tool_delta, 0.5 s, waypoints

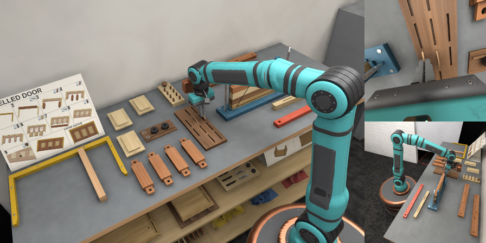R 23 862 1030, 0 100 0, -89 0 -46, 3. Base. Camera 915, -5 66 75, 100 8 0

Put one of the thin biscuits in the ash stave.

R658500442499500543497
